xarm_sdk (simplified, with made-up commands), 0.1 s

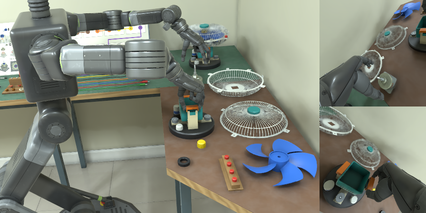R 454 -192 119, -1 -1 -100, 98 -21 -1, 24, tips 14 19 124, 14 71 125, 6 45 63, -10 43 56, -22 42 51. L 586 144 158, 0 -1 -100, -77 64 -1, 94, tips 15 8 124, 24 -101 126, 6 -102 125, -10 -40 66, -21 -39 60. Camera 110 -1194 688, 19 86 -47, 96 -26 -7
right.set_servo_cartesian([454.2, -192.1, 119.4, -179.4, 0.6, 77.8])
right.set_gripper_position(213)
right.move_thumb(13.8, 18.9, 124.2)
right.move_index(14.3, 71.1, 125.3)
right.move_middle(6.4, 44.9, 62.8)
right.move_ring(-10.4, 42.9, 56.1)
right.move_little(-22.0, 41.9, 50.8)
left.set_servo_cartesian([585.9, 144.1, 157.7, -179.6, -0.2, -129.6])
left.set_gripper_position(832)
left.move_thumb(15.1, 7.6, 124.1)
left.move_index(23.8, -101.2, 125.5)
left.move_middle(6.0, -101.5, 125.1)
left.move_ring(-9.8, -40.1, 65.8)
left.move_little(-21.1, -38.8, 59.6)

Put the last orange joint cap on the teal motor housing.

right.set_servo_cartesian([454.7, -191.1, 113.9, -179.5, 0.5, 77.8])
right.set_gripper_position(76)
right.move_thumb(15.0, 39.1, 120.1)
right.move_index(17.3, 51.0, 120.1)
right.move_middle(6.4, 45.0, 62.7)
right.move_ring(-10.7, 42.4, 56.0)
right.move_little(-21.3, 41.1, 51.3)
left.set_servo_cartesian([585.9, 144.0, 157.2, -179.6, -0.2, -129.6])
left.move_thumb(15.2, 8.1, 124.1)
left.move_index(23.8, -101.9, 125.2)
left.move_middle(5.9, -101.7, 125.1)
left.move_ring(-9.7, -40.3, 65.7)
left.move_little(-20.8, -38.8, 59.6)
